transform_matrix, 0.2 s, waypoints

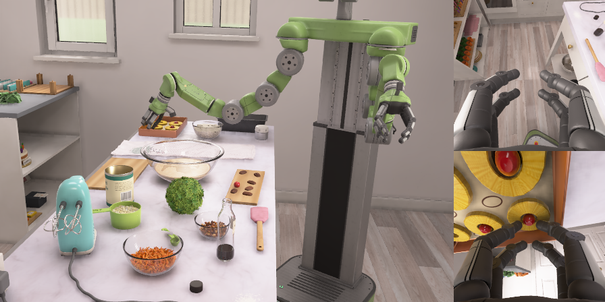R 338 -787 950, 14 -48 -86, 96 27 0, 21, tips 18 -18 147, 18 18 147, -18 12 145, -18 -12 145. L 475 384 1156, 64 30 -71, 43 -90 0, 31, tips 18 24 147, 18 -23 147, -18 -24 147, -18 23 147. Base. Camera 1854 785 1519, -77 -56 -30, -60 80 3
right matrix: -0.236 0.962 0.140 0.338 0.832 0.275 -0.482 -0.787 -0.502 0.003 -0.865 0.950; gripper: 0.021; thumb: 0.018 -0.018 0.147; index: 0.018 0.018 0.147; middle: -0.018 0.012 0.145; ring: -0.018 -0.012 0.145
left matrix: 0.642 0.427 0.637 0.475 0.300 -0.904 0.305 0.384 0.706 -0.005 -0.709 1.156; gripper: 0.031; thumb: 0.018 0.024 0.147; index: 0.018 -0.023 0.147; middle: -0.018 -0.024 0.147; ring: -0.018 0.023 0.147
base: 0.000 0.000 0.000

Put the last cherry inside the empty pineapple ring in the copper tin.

right matrix: -0.239 0.962 0.135 0.338 0.835 0.274 -0.478 -0.786 -0.496 -0.001 -0.868 0.957; gripper: 0.034; thumb: 0.018 -0.025 0.147; index: 0.018 0.026 0.147; middle: -0.018 0.023 0.146; ring: -0.018 -0.023 0.146
left ring: -0.018 0.024 0.147
